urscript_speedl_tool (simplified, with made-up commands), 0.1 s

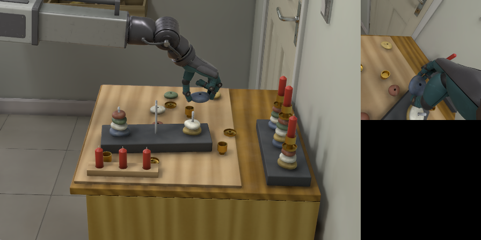R 76 741 1508, 0 100 0, 93 1 37, 49, tips 15 14 122, 24 79 123, 6 77 123, -8 29 65, -17 31 57. Base. Camera 1667, 1 48 88, 100 -3 0

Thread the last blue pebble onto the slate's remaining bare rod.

speedl(in_tool([-0.030, -0.207, -0.081, 0.00, 0.00, 0.00]), a=5)
rq_move(162)
set_thumb([0.000, 0.000, 0.000])
set_index([0.000, 0.000, 0.000])
set_middle([0.000, 0.000, 0.000])
set_ring([0.000, 0.000, 0.000])
set_little([0.000, 0.000, 0.000])
set_base([0.000, 0.000, 0.00])
